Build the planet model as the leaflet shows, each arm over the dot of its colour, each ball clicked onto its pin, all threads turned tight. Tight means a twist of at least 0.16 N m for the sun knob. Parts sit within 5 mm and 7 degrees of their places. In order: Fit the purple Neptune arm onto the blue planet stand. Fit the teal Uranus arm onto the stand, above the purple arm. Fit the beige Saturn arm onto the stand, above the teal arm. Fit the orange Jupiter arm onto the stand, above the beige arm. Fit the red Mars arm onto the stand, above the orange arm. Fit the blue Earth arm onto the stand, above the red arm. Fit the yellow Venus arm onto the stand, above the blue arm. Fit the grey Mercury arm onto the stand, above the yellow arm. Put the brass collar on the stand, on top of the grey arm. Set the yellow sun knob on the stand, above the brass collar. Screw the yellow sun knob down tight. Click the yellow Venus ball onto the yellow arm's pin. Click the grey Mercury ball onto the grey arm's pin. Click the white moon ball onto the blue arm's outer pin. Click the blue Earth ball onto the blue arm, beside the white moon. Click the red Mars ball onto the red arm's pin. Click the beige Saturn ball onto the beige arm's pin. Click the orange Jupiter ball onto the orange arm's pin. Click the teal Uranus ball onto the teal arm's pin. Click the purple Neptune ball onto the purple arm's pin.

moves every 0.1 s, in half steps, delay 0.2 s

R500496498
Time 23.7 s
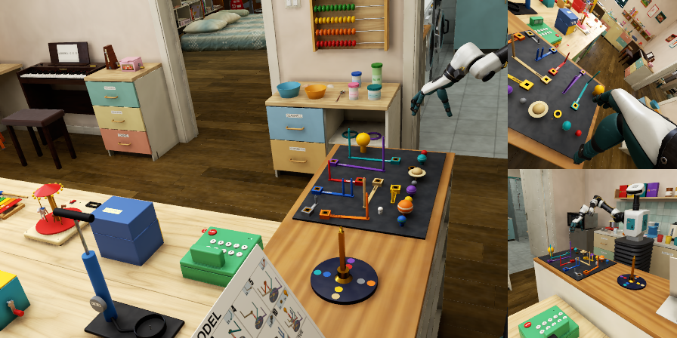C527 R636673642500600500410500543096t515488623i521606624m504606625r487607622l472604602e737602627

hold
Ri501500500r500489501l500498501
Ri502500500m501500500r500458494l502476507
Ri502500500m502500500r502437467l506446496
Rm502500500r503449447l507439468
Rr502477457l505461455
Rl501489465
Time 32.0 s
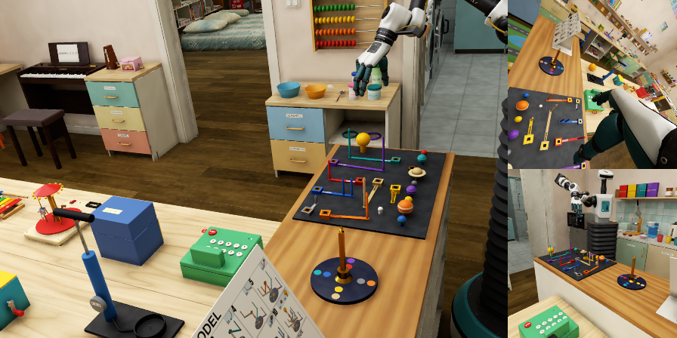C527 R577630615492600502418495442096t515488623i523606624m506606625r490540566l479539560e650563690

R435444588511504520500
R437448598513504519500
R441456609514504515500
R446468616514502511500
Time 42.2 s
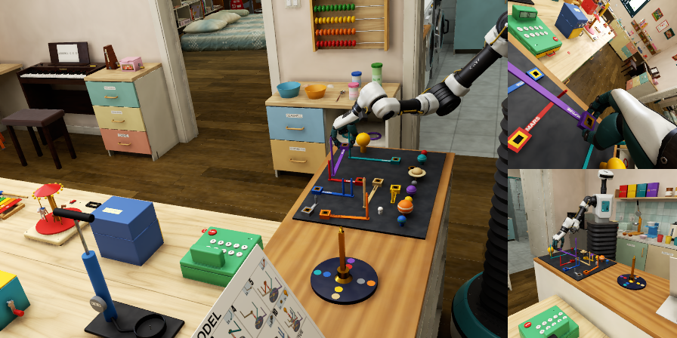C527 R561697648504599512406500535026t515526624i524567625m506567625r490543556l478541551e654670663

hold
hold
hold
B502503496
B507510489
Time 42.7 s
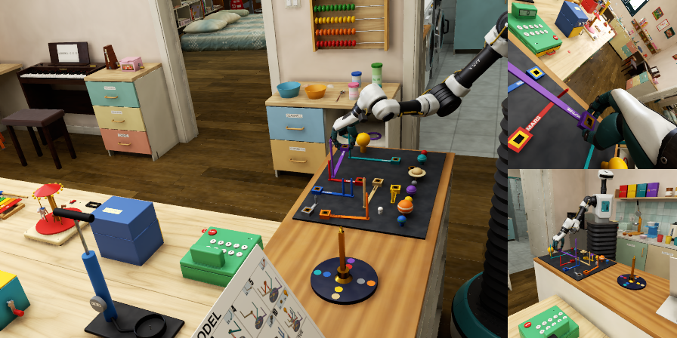C527 R561698648504599512406500535026t515526624i524567625m506567625r490543556l478541551e654670663

B513518480
B518525471
B523532463
B528539456
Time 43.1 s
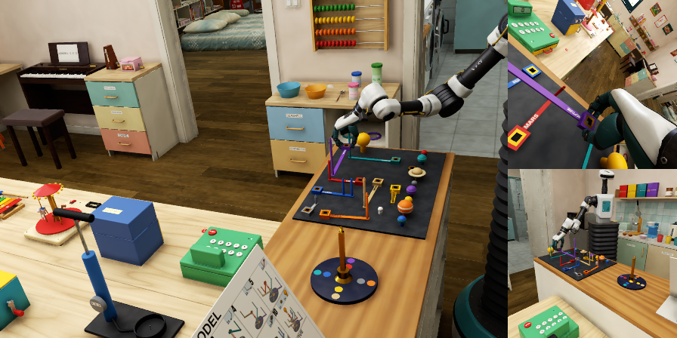C527 R564698649505599511408500540026t515526624i524567625m506567625r490543556l478541551e658670658

B532544450
B535547446
B539551440
B541554437
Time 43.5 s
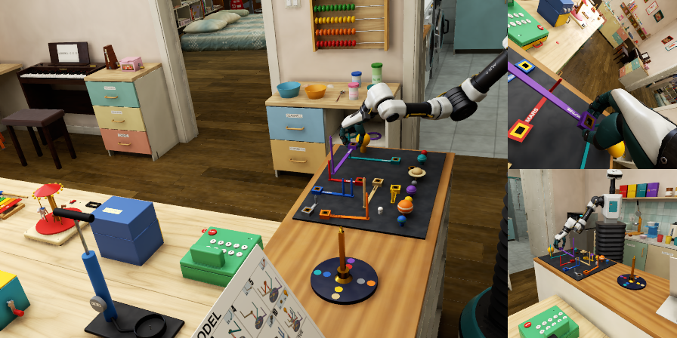C527 R570697650506599511414500551026t515526624i524567625m506567625r490543556l478541551e663670649

B543555435
B543555436
Rt502530489 B542555436
B540553438
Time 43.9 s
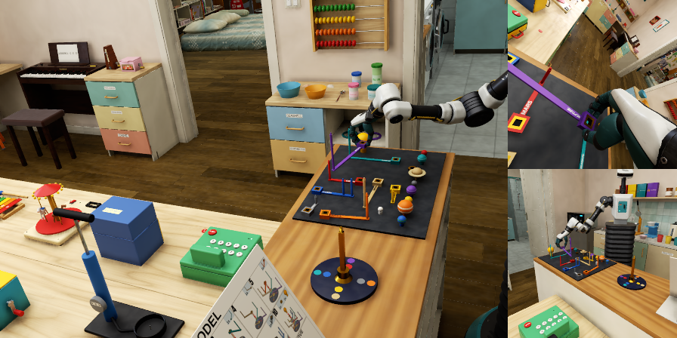C527 R579697650508599510425500567026t515526624i524567625m506567625r490543556l478541551e670670633

B538551440
B535546446
B532542451
B527536458
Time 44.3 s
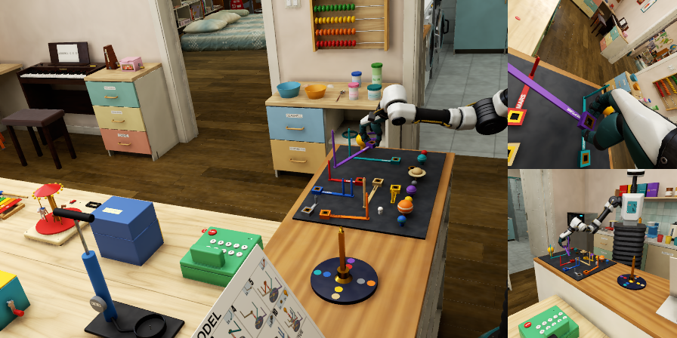C527 R588698649510599508440500580026t515526624i524567625m506567625r490543556l478541551e675670611

B522531465
B517524473
B512517481
B506509489
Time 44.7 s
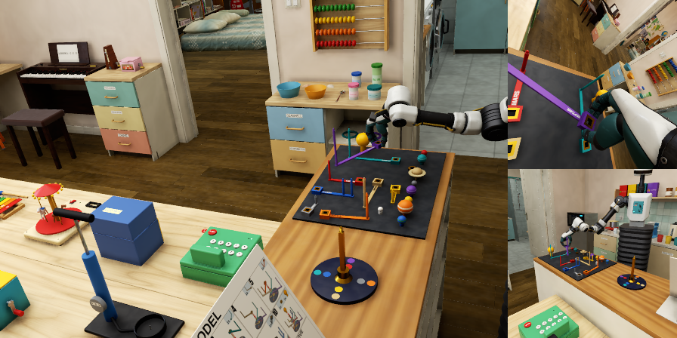C527 R592698647511599507449500586026t515526624i524567625m506567625r490543556l478541551e675670602

hold
hold
hold
hold
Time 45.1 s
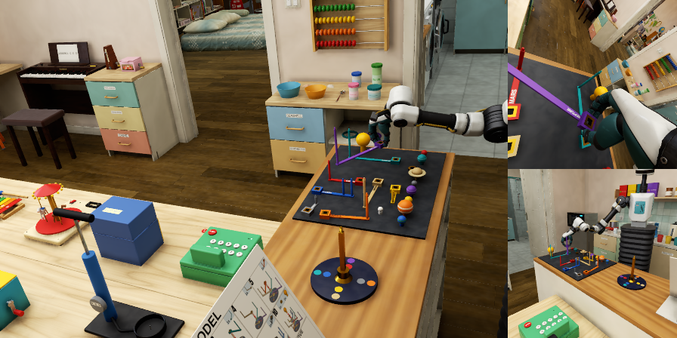C527 R594698647511599506451500587026t515526624i524567625m506567625r490543556l478541551e676670598

hold
hold
hold
hold
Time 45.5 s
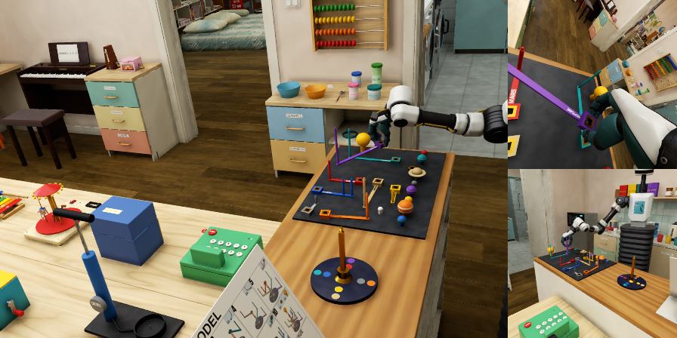C527 R594698647511599506451500587026t515526624i524567625m506567625r490543556l478541551e675670598

hold
R501492496500506500500
R499488494500512500500
R500482490500524500500
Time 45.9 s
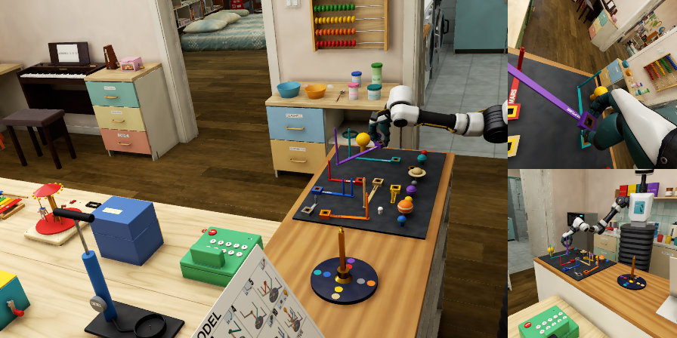C527 R594698647511599506451500587026t515526624i524567625m506567625r490543556l478541551e675670598

R498480487500536500500
R496478487500548500500
R496480487500554500500
R497486485500558500500
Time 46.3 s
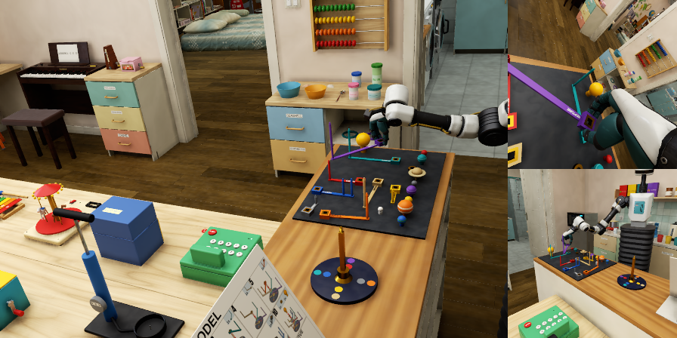C527 R593695645512599504469500595026t515526624i524567625m506567625r490543556l478541551e670670595

R499494486500558500500
R499508486500558500500
R499524486500554500500
R500548488500546500500
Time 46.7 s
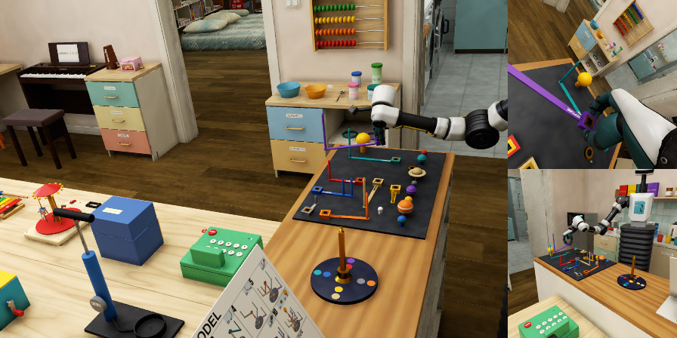C527 R592694643512599499509500600026t515526624i524567625m506567625r490543556l478541551e657668588

R500562490500536500500
R501566492500522500500
R503558496502512500500
R503542496
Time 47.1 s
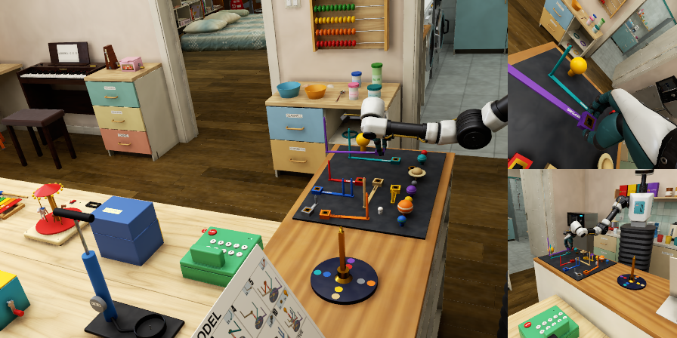C527 R592705641511599495539501592026t515526624i524567625m506567625r490543556l478541551e649665584

R501524496
R500508498
hold
Ri497483494m500485494
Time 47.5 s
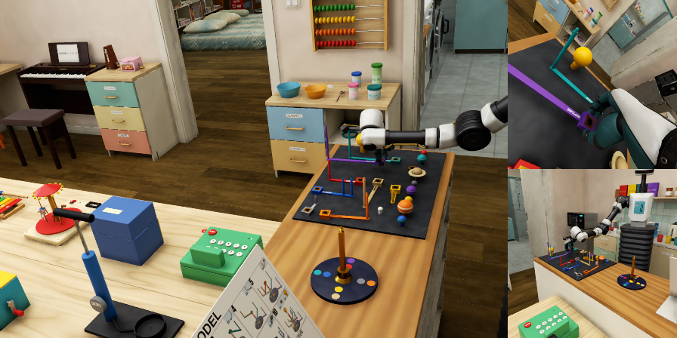C527 R592713640511599495542500591026t515526624i524567625m506567625r490543556l478541551e648665582

hold
hold
hold
hold
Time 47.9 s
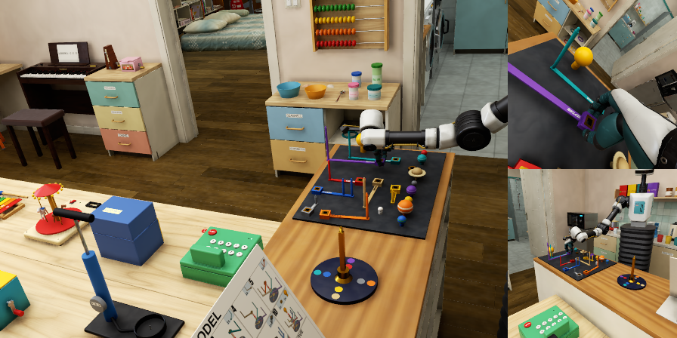C527 R592713641511599495542500591026t515526624i522567625m506567625r490543556l478541551e648665582

hold
R504500499502502502500
R504506499503502505500
R504516499503500505500
R502524498504500503500
R503528496
R501522496
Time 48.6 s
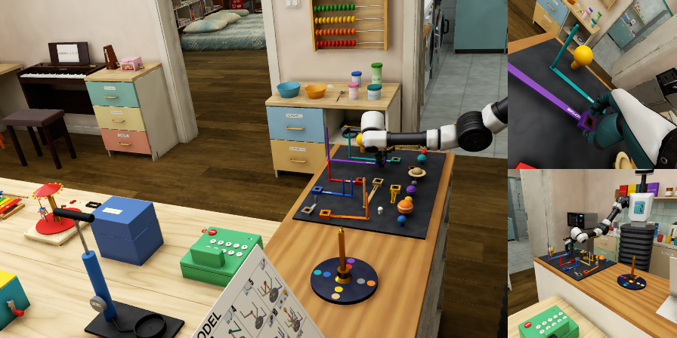C527 R592716641509600497542499591026t515526624i522567625m506567625r490543556l478541551e649666581

R501514496
R502506498
R502500498
hold
